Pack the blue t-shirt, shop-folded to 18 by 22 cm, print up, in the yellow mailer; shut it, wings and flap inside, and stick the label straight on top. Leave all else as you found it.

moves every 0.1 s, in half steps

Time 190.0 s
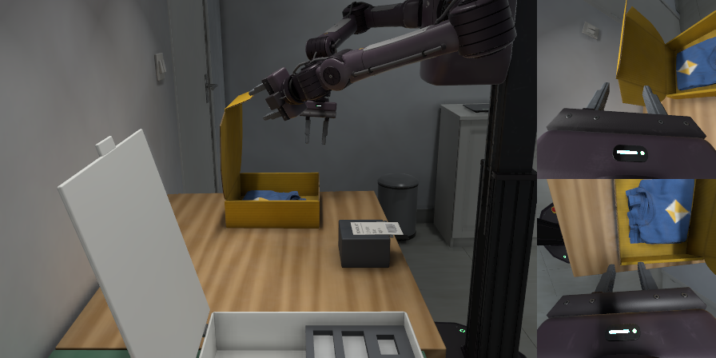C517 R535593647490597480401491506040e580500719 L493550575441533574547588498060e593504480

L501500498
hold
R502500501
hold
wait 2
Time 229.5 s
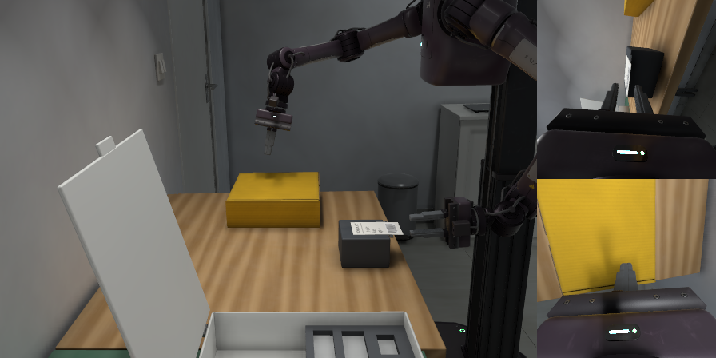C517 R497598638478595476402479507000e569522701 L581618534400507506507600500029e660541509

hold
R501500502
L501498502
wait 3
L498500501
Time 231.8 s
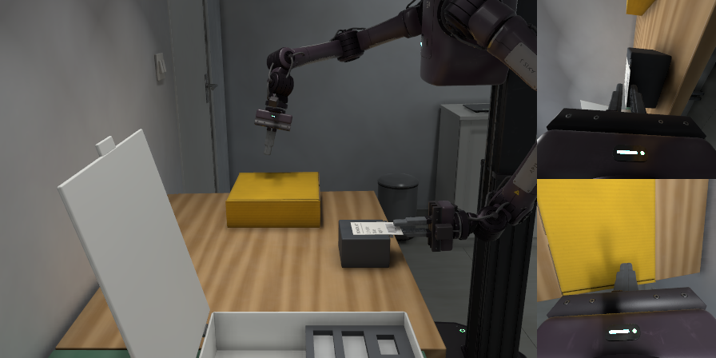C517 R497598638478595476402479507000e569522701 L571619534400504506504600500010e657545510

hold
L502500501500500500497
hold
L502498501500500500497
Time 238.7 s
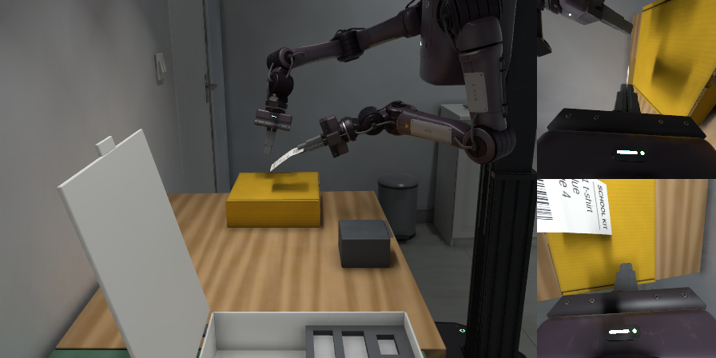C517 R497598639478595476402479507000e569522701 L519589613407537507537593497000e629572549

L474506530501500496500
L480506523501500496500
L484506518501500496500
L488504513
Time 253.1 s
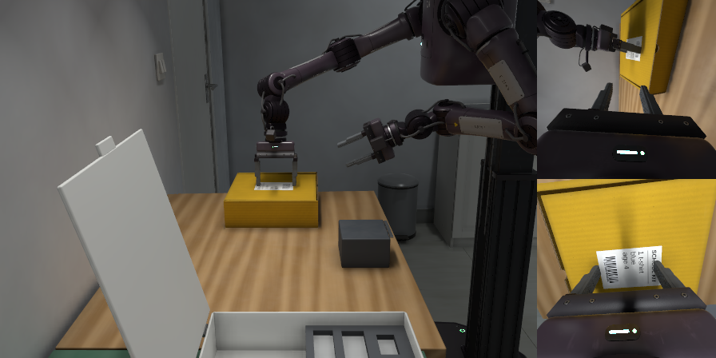C517 R503618620498599484400499508096e561527673 L549590598410540517540591492049e646559521

R506496502
R506492502501500498500
R506486502
R506488500500500500497
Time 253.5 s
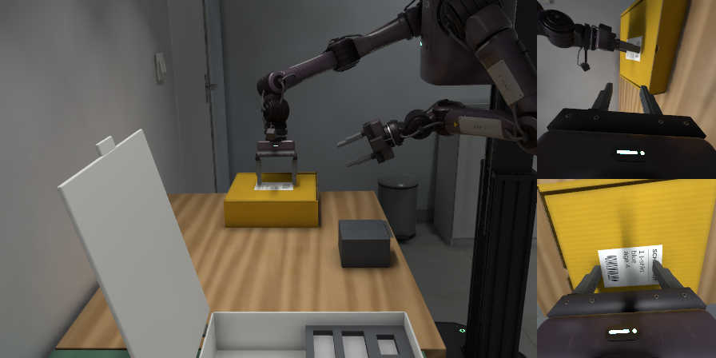C517 R504616620499599483400500508092e561527674 L549591599410541517540591492049e646559521

R506492500
R509496499499500502497
R511498499
R515498500499500502497
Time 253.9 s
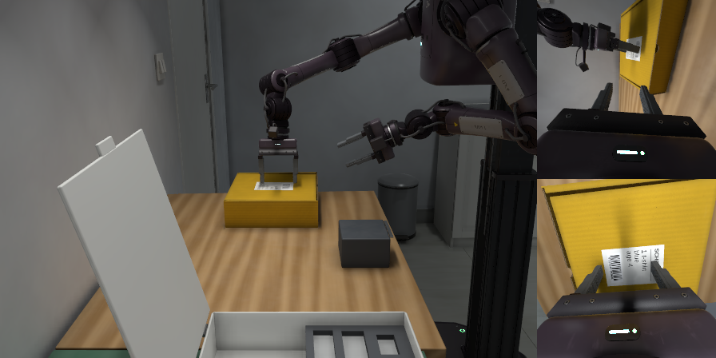C517 R505616620498599483400499508087e561527676 L549591598410540517540591492049e646559521

R515498500
R513498500500500500497
R511498499
R508498500499500502497
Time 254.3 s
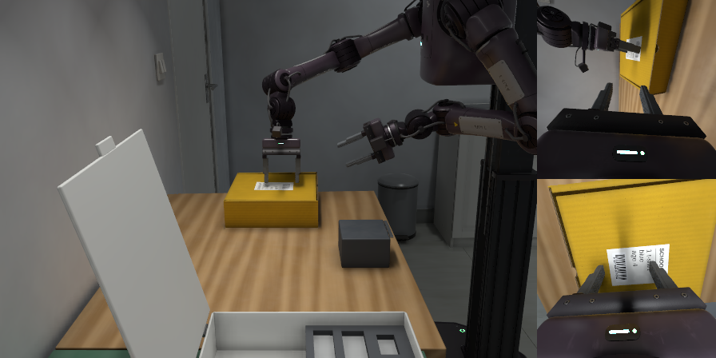C517 R508615619498599483400499508081e562528679 L549591598410540517540591492049e646559521

R506498500
R504500501500500500497
R504502499
R504506499500498500497
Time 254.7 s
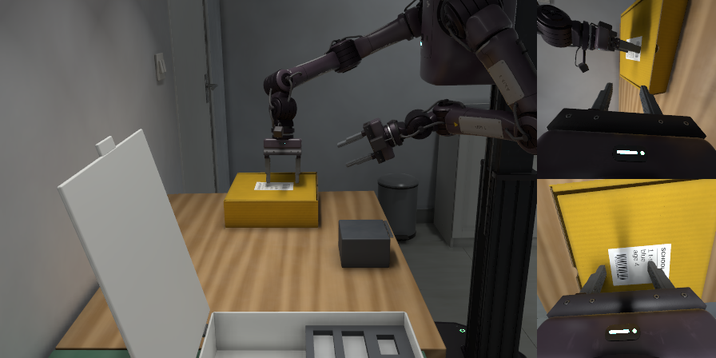C517 R508616619497598483400498508075e563529679 L549591599410540517540591492049e646559521

R502506501
R502506501499500502497
R502506501
R502504501500500500497
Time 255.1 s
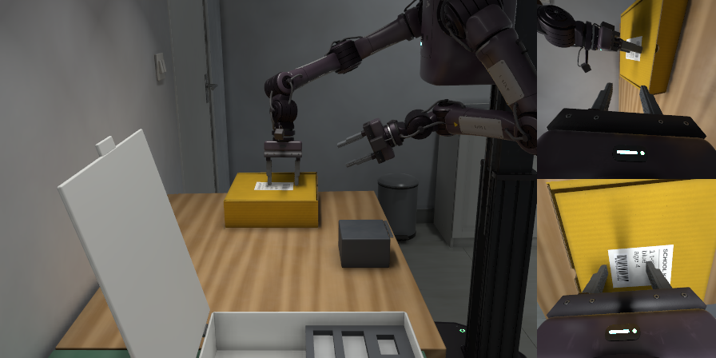C517 R508618619496598483400498508069e563529679 L549591598410540517540591492049e646559521

R502502501
R502500501500500500497
hold
R504500501500500500497
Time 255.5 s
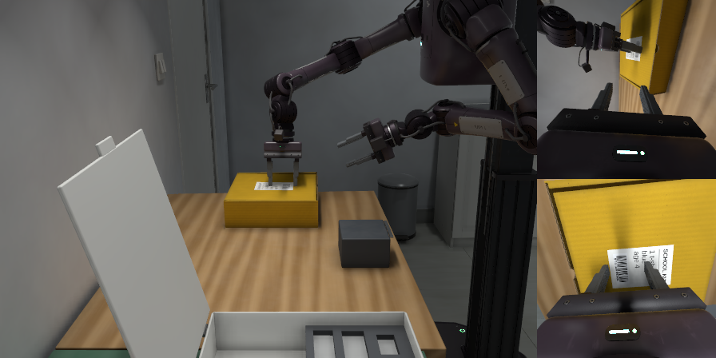C517 R508618619497598483400498508063e563529679 L549591598410540517540591492049e646559521

hold
R502500501500500500497
hold
R502502501500500500497
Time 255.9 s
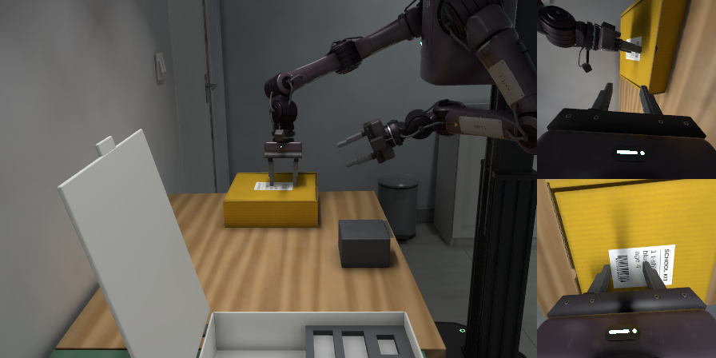C517 R508618619497598483400498508057e563529679 L549591598410540517540591492049e646559521

hold
R500504500500500500497
hold
R502506501500500500497
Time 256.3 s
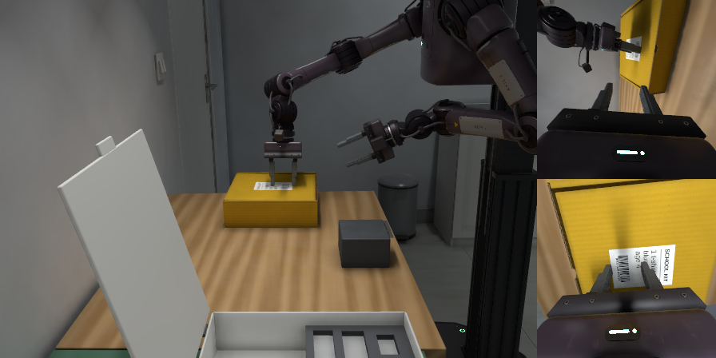C517 R508618619497598483400498507052e563529678 L549590599410540517540591492049e646559521

hold
R502504501500500500497
hold
hold
R502506501
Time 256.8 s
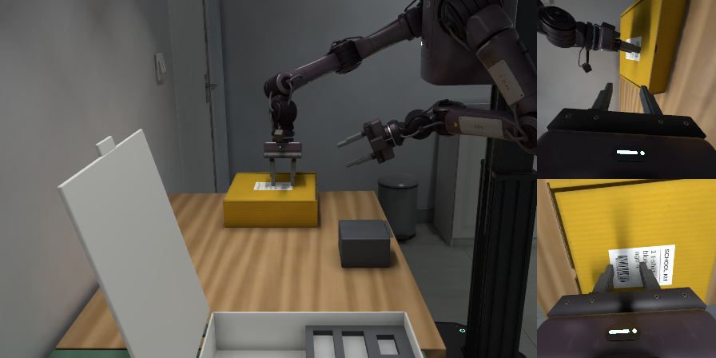C517 R508618619497598483400498508046e563529678 L549590599410540517540591492049e646559521

hold
R502504501
R502504501500500500497
R502504501498500499497
R502504501498500499497
R504504501500500500497
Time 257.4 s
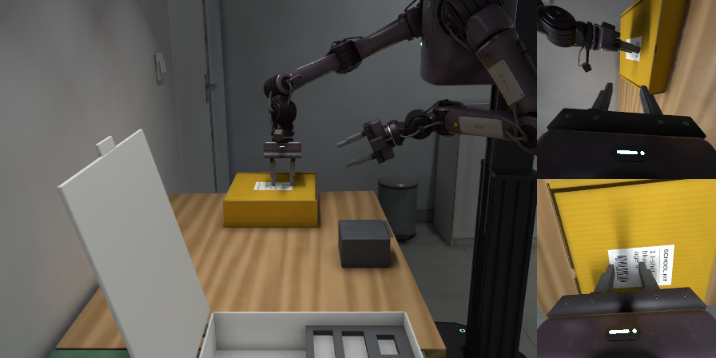C517 R508618619497598482400498508042e563529679 L549591599410540517540591492049e646559521

R504504499500500500497
R504504499500500500497
R504504501500500500497
R502506501500500500497
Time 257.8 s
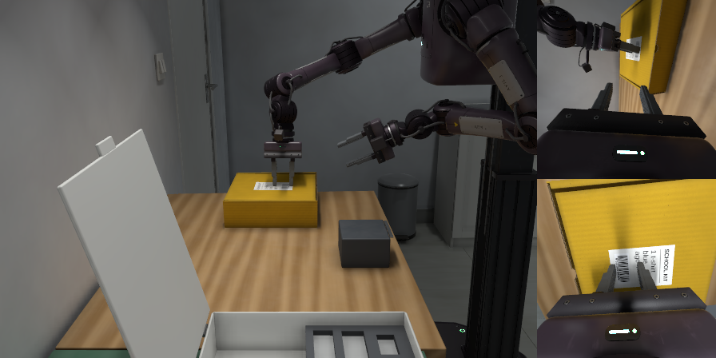C517 R508618619497598483400498508037e563529679 L549590598410540517540591492049e646559521

R502506501500500500497
R502504501500500500497
R502504501500500500497
R502506501500500500497
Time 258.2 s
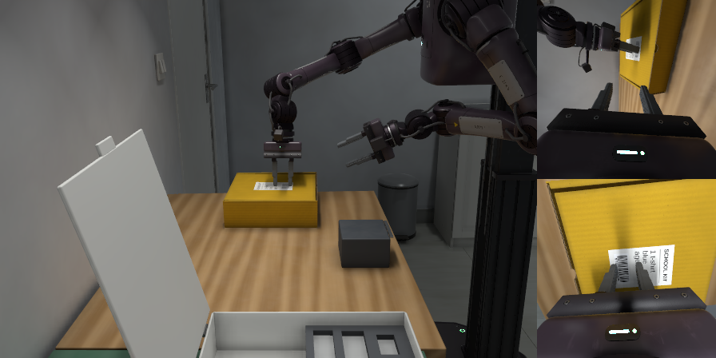C517 R508618619497598483400498508031e563529679 L549591598410540517540591492049e646559521

R504504501500500500497
R504504501500500500497
R504504501500500500497
R502506501500500500497
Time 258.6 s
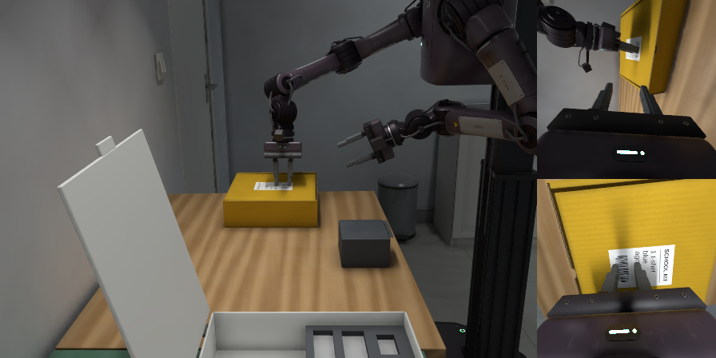C517 R508618619497598483400498508026e563529679 L549590598410540517540591492049e646559521

R502504501500500500497
R502504501500500500497
R502504501500500500497
R502506501500500500497
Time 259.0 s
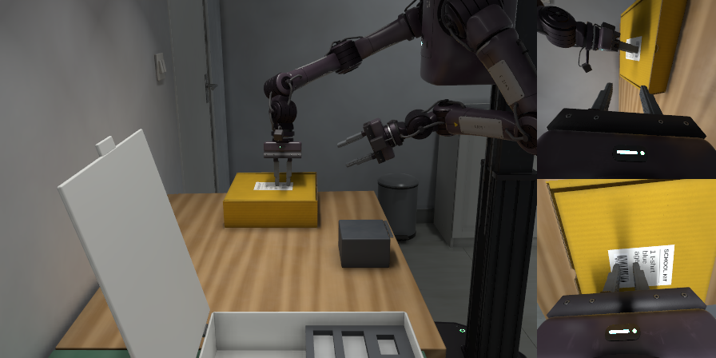C517 R508618619497598483400498508021e563529678 L549591598410540517540591492049e646559521

R504506501500500500497
R504504501500500500497
R504504501500500500497
R502504501500500500497
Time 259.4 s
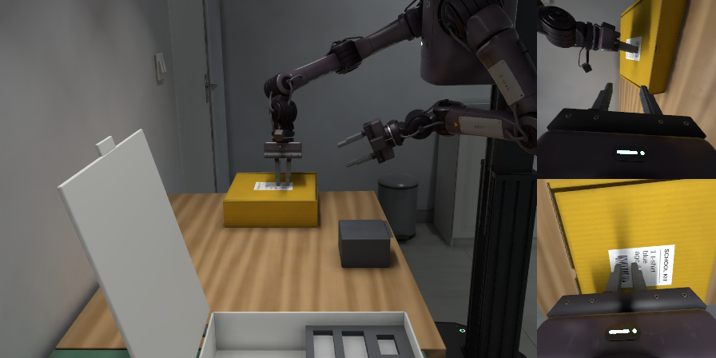C517 R508618619497598483400498508016e563529679 L549591598410540517540591492049e646559521

R502506501500500500496
R502506501500500500504
R502504501
hold
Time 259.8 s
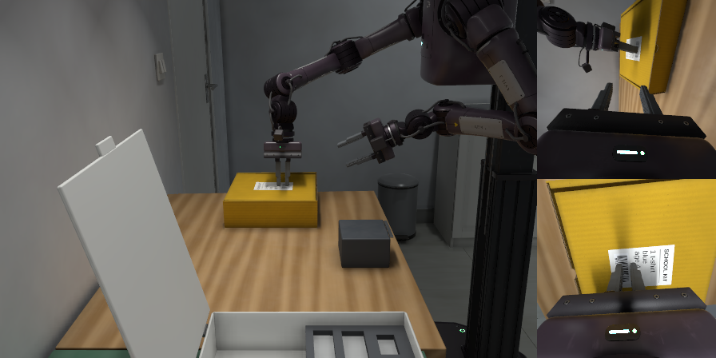C517 R508618619497598483400498508015e563529678 L549591598410540517540591492049e646559521

hold
R502506501
hold
R502504501498500499507
hold
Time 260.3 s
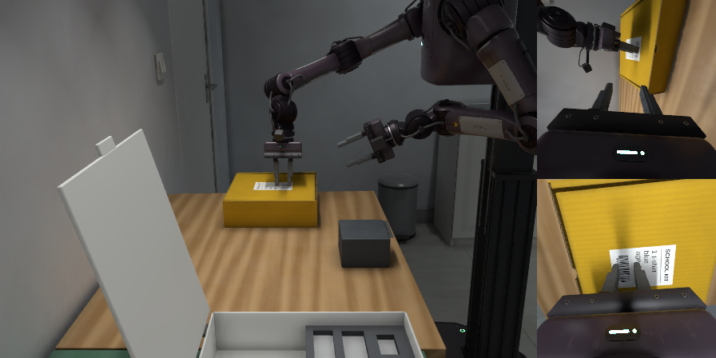C517 R508618619497598483400498508026e563529679 L549590598410540517540591492049e646559521

R500504500500500500507
hold
R500504500500500500508
hold
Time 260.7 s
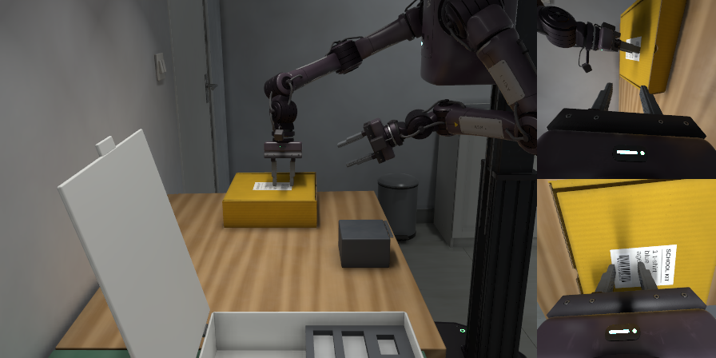C517 R508618619497598483400498508041e563529678 L549590599410540517540591492049e646559521

hold
R501502502
hold
hold
R502504501
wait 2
R502498501500502500503 L502498499500500500503
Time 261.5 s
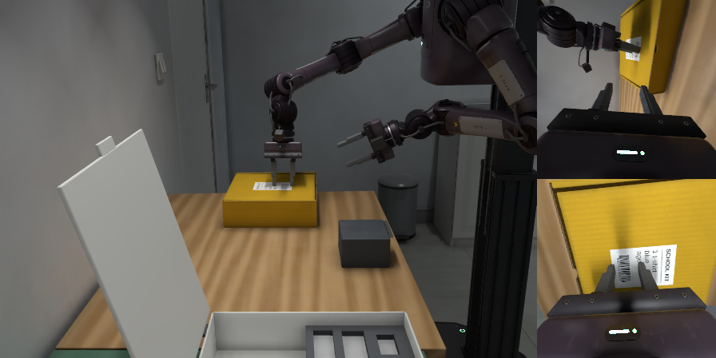C517 R508618619497598483400498508041e563529679 L549590598410540517540591492049e646559521

R501490502500502500506 L503498497500500500505
R503476503 L504496495
R505466504499498502512 L506494494500500500510
R506462506 L509492490
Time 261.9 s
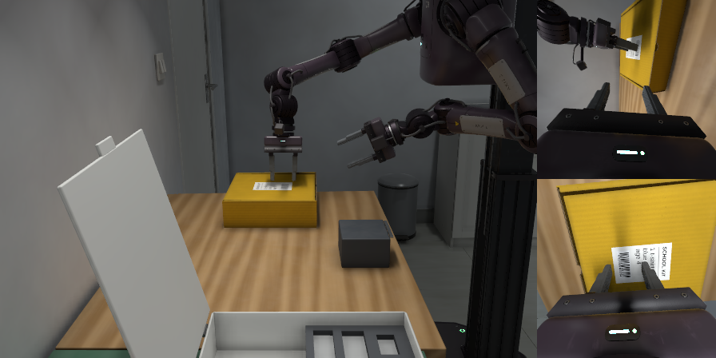C517 R509613620496598482400498508053e563528681 L550590597410541517540591493059e646558520

R507460511499500504507 L510494488500500500505
R510458516500500508500 L508494488
R514456521499500510508 L508492488499500502505
R520456525499500510500 L510490488
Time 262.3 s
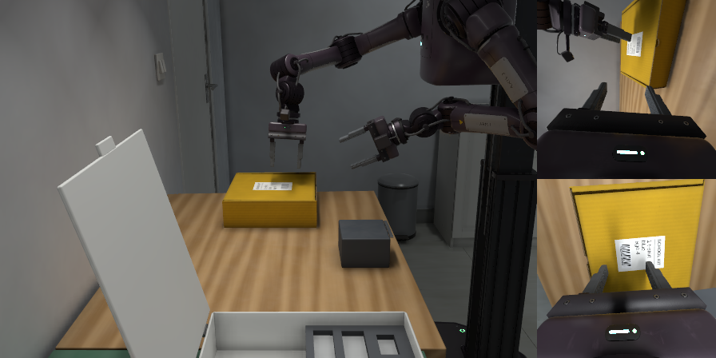C517 R511603624490598482401492508068e565526690 L551588594410540517539592492069e647556516

R522458530499500510507e517482553 L510490486500500500506
R527460533499500510500e522480557 L508492486
R531462535499500510508e529486557 L508492486500500500505
R531464535498500512500 L508490486
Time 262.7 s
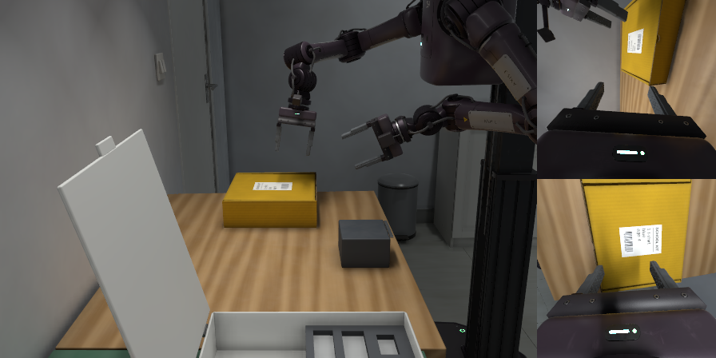C517 R517595631482597481402483508083e570523702 L553586591410540518540591492080e648554513

R533466537499500510507 L509490484500498500505
R533466535499500510500 L508492486
R532468533500500508504 L508492486500500500506
R534472531501500504500e526472537 L510492486
